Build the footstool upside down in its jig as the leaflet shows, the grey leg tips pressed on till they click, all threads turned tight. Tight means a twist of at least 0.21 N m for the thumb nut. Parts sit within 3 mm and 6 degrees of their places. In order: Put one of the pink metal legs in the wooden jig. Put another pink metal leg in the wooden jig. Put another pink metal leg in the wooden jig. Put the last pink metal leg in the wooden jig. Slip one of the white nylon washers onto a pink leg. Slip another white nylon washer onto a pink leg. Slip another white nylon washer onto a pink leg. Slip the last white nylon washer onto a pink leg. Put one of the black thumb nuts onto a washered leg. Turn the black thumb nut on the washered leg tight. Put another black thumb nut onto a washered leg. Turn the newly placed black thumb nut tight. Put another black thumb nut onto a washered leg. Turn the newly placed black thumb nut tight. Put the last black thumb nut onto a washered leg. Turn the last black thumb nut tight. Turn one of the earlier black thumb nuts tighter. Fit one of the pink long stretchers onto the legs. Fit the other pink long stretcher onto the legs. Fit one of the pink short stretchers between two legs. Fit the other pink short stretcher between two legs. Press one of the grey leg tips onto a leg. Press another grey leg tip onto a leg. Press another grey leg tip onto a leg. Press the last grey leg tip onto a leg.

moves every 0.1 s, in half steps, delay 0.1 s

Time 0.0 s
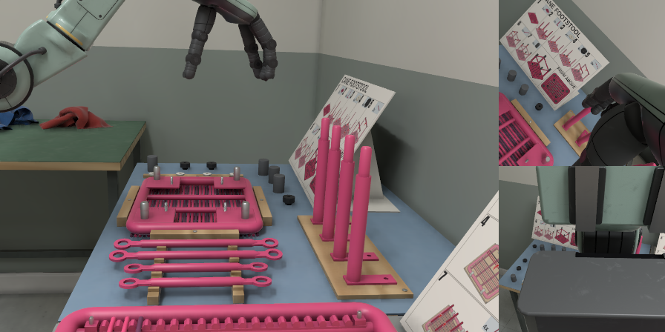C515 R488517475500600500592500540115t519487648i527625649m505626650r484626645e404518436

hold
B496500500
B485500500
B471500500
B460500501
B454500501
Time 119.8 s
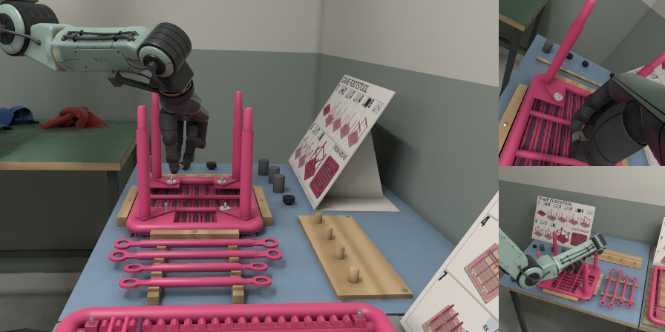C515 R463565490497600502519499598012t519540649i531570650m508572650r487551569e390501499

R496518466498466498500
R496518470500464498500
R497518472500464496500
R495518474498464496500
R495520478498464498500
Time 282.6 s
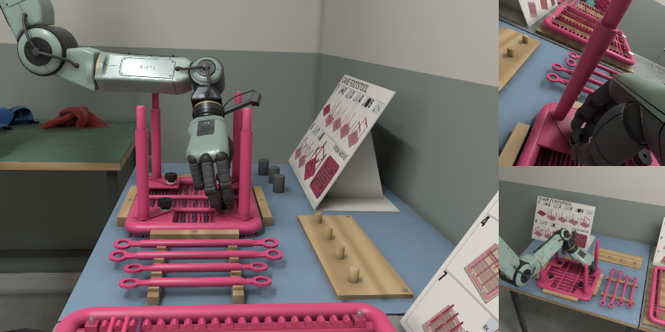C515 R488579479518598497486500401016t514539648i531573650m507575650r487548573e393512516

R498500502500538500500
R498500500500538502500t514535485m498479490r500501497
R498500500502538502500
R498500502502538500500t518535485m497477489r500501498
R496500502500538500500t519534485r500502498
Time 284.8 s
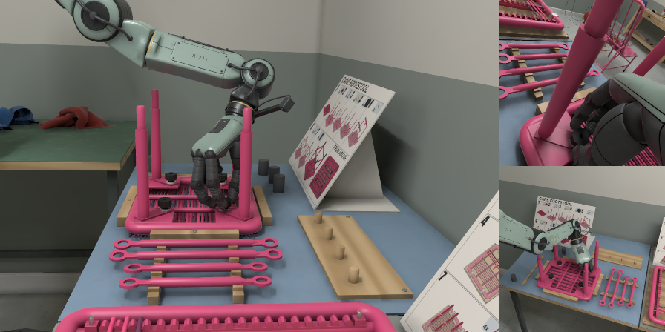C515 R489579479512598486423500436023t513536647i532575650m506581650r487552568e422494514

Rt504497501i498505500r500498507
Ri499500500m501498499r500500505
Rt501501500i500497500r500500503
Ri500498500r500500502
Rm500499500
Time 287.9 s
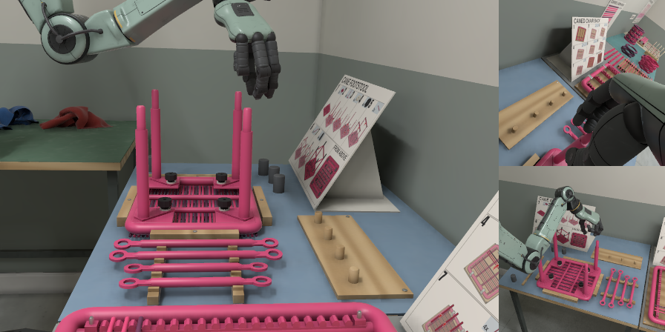C515 R504526484508600503541500409033t519530649i531582650m508583650r487548580e405506514

R523548507497464504500
R519550508496464502500
R517554508496464502500
R513554506496464502500
R509550505498470502500
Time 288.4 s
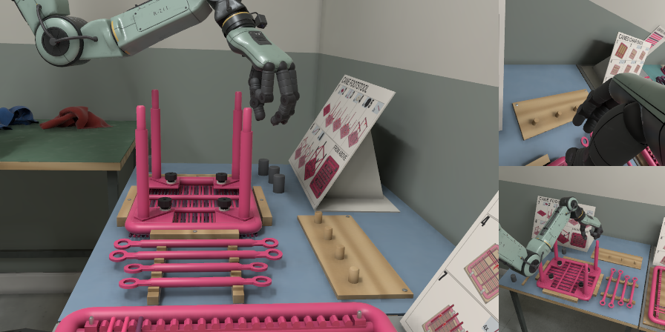C515 R509539486502600501570500428033t519530649i531582650m508583650r487548580e403507513

R504542503500476502500
R500524502500486500500
hold
hold
R500500500
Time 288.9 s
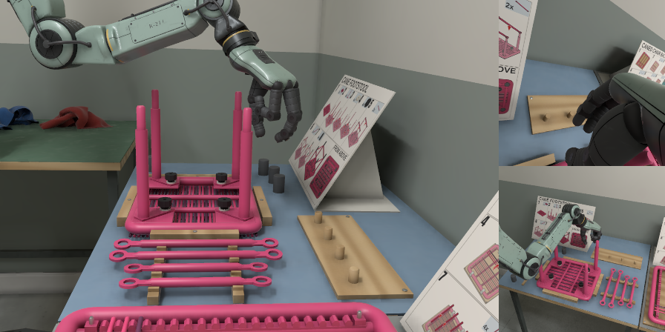C515 R510546486500600500580500440033t519530649i531582650m508583650r487548580e400509512

R500492500500500500500e500488500
R500474500e500472500
R500460500e500462500
R500458500e500460500
R500466500e500464500
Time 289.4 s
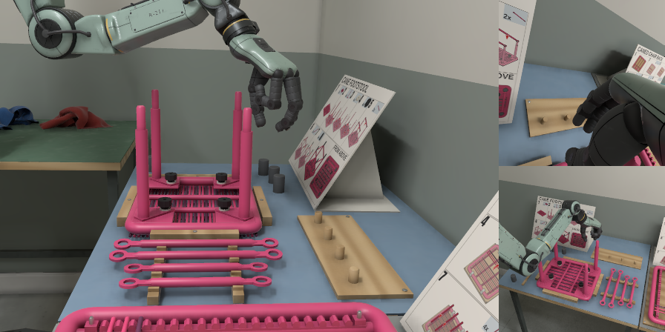C515 R510539486500600500580500440033t519530649i531582650m508583650r487548580e400504512

R500482500e498478500
hold
hold
hold
hold
B499500501
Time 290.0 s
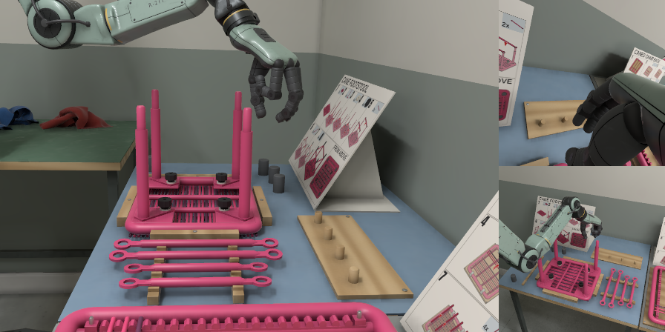C515 R510536486500600500580500440033t519530649i531582650m508583650r487548580e400499512

B491500508
B478500521
B465499533
R490492505 B456498540
B453498542
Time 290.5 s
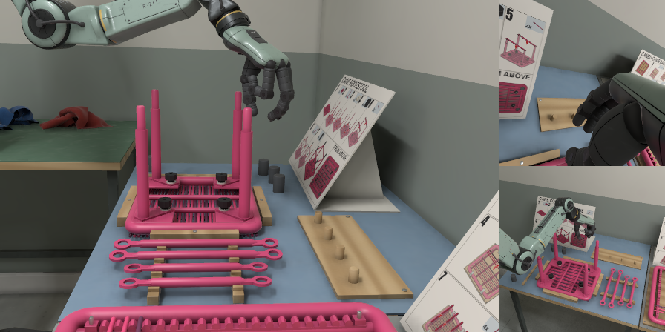C515 R504537497500600501583501444033t519530649i531582650m508583650r487548580e392499517

B456499538
R504502498 B464499532
B477499522
R506504498 B491500509
R506504496
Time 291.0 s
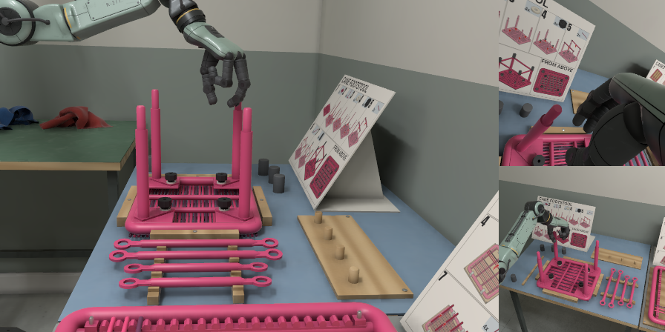C515 R484535523501600500590499456033t519530649i531582650m508583650r487548580e371499527

hold
hold
R496498500
hold
hold
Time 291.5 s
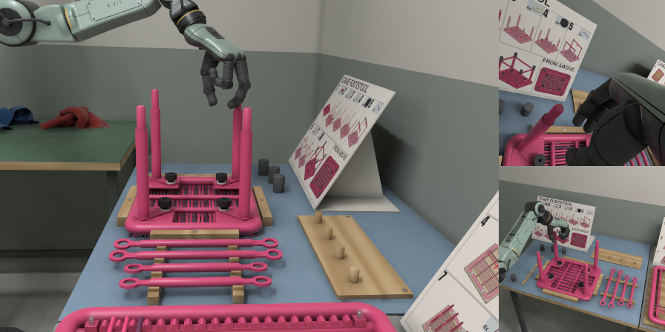C515 R484536522500600500590500456033t519530649i531582650m508583650r487548580e371499527

hold
hold
hold
R498484500
R498474500
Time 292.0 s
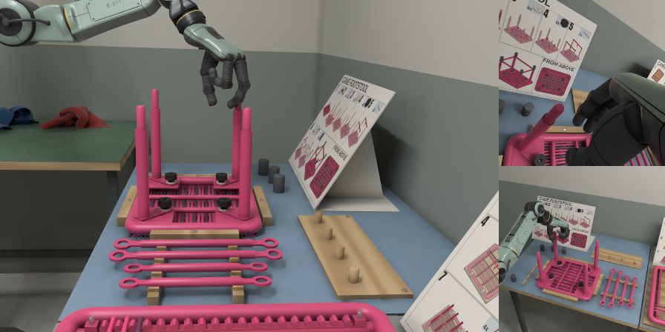C515 R484536523500600500590500456033t519530649i531582650m508583650r487548580e371499527

R500488500500498500500
R500510500500494500500
R500536500500490500500
R500556500500486500500
R498576500500484500500
